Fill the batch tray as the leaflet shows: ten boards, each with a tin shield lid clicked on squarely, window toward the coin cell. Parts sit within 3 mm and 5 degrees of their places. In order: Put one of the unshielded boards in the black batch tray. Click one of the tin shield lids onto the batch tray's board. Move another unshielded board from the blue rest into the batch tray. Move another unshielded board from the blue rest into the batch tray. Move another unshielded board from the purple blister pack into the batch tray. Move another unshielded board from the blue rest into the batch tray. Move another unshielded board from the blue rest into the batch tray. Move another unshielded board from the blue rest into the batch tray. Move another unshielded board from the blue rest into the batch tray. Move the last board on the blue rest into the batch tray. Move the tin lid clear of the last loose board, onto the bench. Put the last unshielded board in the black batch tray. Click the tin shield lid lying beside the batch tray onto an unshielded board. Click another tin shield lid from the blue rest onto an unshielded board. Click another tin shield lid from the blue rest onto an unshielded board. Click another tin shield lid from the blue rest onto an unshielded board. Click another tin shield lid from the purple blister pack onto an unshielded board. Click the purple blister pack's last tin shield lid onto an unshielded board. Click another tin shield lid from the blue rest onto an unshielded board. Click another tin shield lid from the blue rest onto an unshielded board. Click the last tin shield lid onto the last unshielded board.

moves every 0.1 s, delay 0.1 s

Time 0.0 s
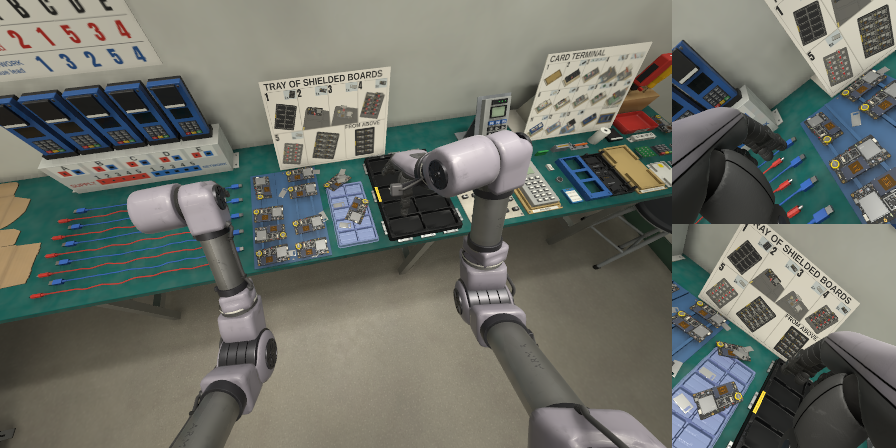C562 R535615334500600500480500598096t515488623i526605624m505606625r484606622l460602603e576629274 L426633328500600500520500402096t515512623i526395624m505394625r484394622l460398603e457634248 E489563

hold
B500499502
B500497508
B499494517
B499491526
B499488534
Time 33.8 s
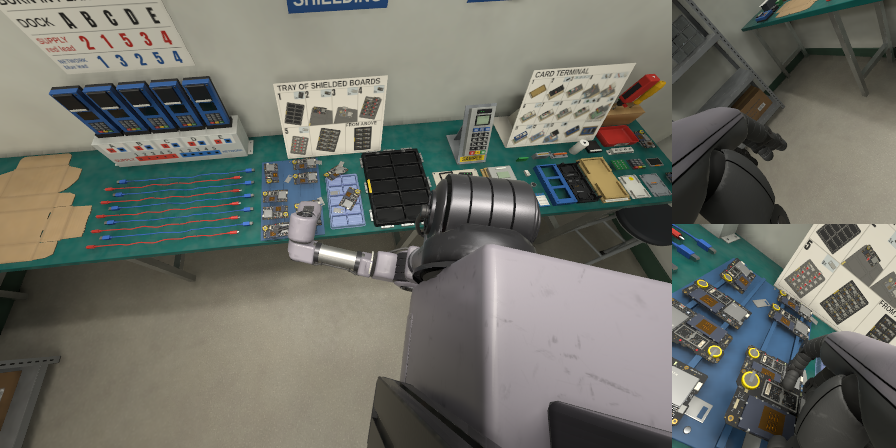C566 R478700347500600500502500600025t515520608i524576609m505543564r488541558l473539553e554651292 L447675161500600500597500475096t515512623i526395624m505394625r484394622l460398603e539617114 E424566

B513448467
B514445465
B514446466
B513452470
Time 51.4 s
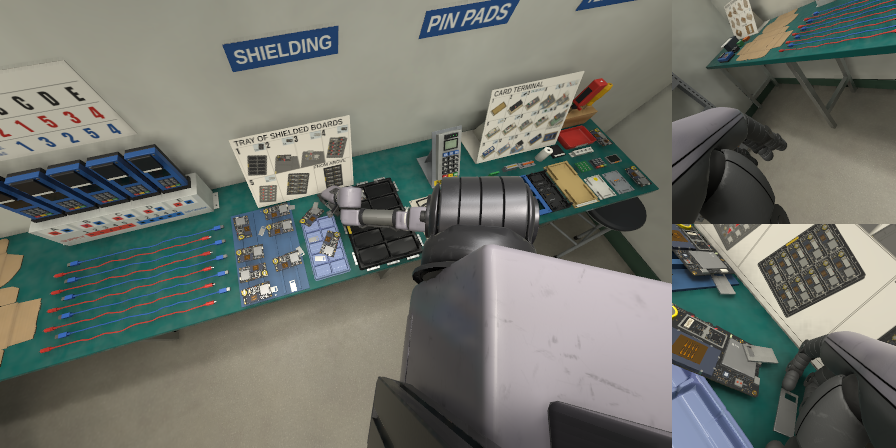C566 R495726370501600496440504580031t516515609i524579608m505544574r489540566l473537560e572641314 L443676156500600500597500475096t515512623i526395624m505394625r484394622l460398603e537618107 E424566

Ri500502501
Rt500501500i500500502
R500497501
R500492500i500499502
R500491500i500498500
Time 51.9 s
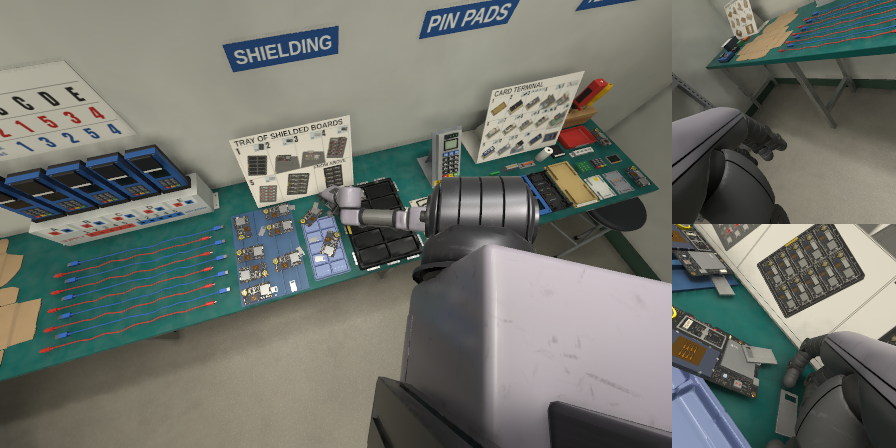C566 R495725370501600496441504580030t516516608i524580610m505544574r489540566l473537560e573640315 L443676156500600500597500475096t515512623i526395624m505394625r484394622l460398603e537618107 E424566

R500495500i500497499
hold
hold
hold
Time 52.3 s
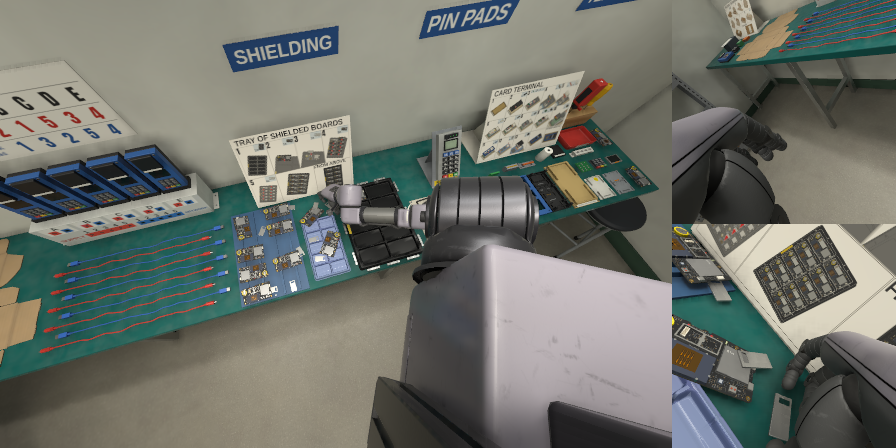C566 R495723370501600496441504580029t516516608i524577609m505544574r489540566l473537560e573639316 L444676156500600500597500475096t515512623i526395624m505394625r484394622l460398603e537618107 E424566

hold
hold
R501500500
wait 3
R499500501501498500500t500501500i500499500
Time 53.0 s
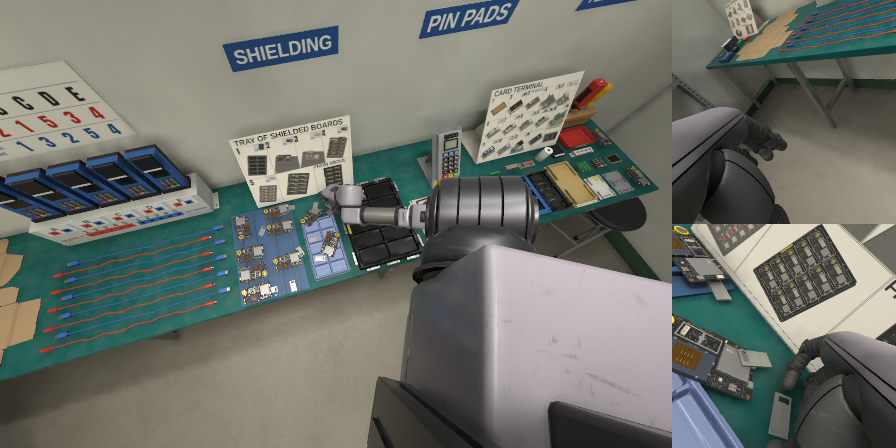C566 R495723370501600496441504580029t516516608i524577609m505544574r489540566l473537560e573639316 L443676156500600500597500475096t515512623i526395624m505394625r484394622l460398603e537618107 E424566

R498500502502495501500
R498502502502493501500
R499505502502493501500
R499507502502496500500
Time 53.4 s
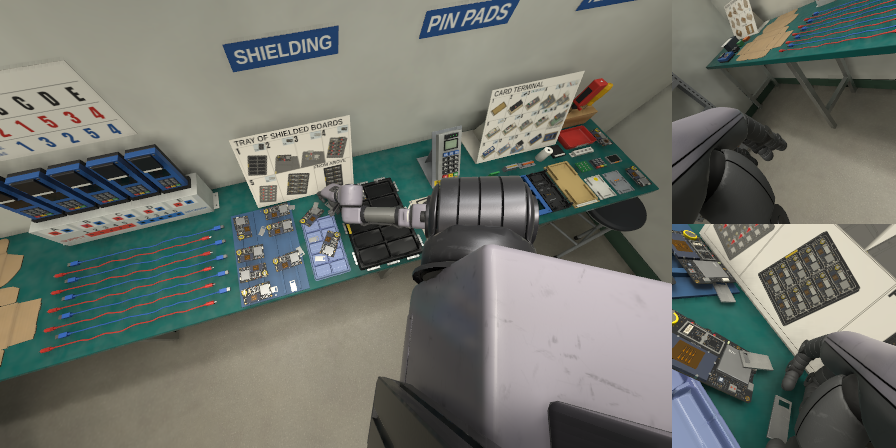C566 R494724371500600498435501576028t516517608i524576609m505544574r489540566l473537560e573639316 L444676156500600500597500475096t515512623i526395624m505394625r484394622l460398603e537618107 E424566

R499508501501498500500
hold
hold
hold
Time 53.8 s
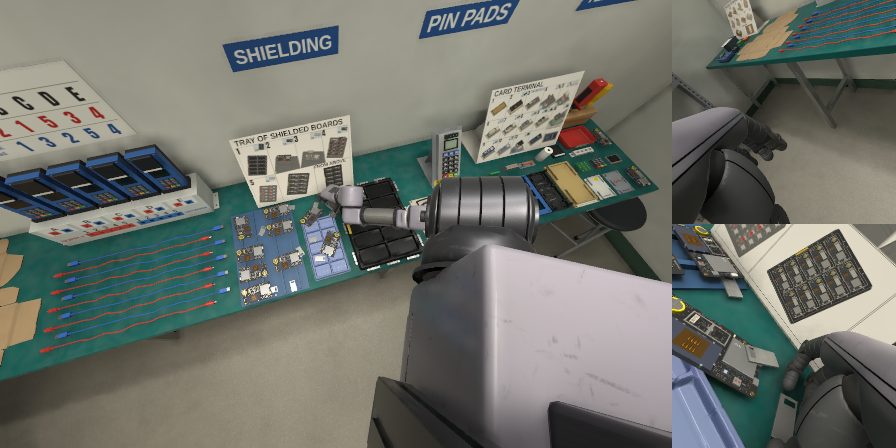C566 R494726372500600500432500574027t516517608i524575609m505544574r489540566l473537560e572640315 L444676156500600500597500475096t515512623i526395624m505394625r484394622l460398603e537618107 E424566

Rt500505500i500497500
Rt500506500i500495500
hold
Rt500503500i500496500
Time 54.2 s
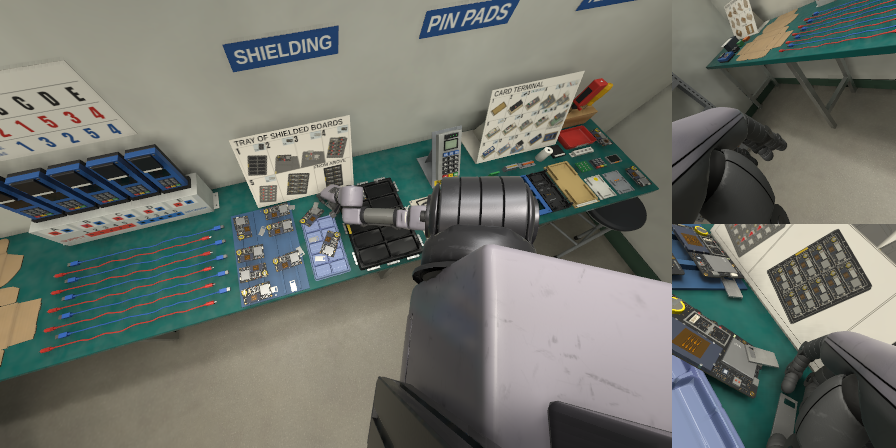C566 R494726371500600500432500574020t516522608i523571609m505544574r489540566l473537560e572640315 L444676156500600500597500475096t515512623i526395624m505394625r484394622l460398603e537618107 E424566

Ri500496500
Rt500499500i500499500
Rt500502499i500497499m500500497r500500497l500500498
hold
R500498499t500504499i500496499m500500497r500500497l500500497
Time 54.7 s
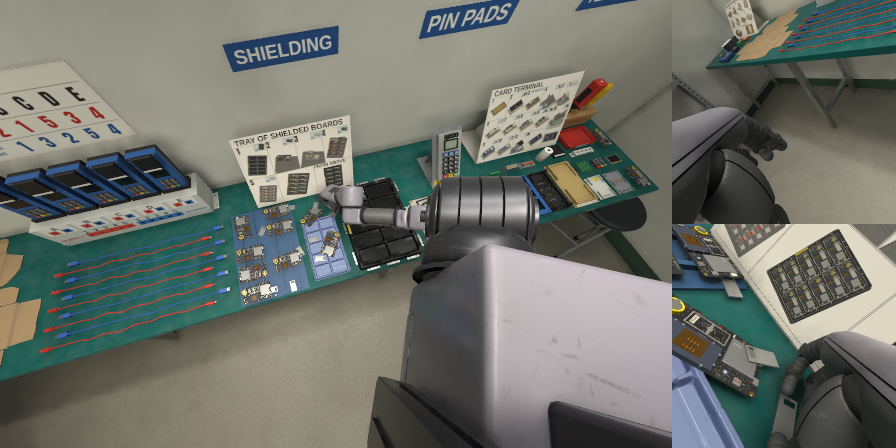C566 R494726372500600500433500574020t516522608i523570609m505544572r489540564l473537558e572640315 L443676156500600500597500475096t515512623i526395624m505394625r484394622l460398603e537618107 E424566

R500494499m500500497r500500497
R500488500i500495499m500500497l500500498
R500484501t501505499m500500497r500500497l500500498
R500486500m500500497r500501497l500500498
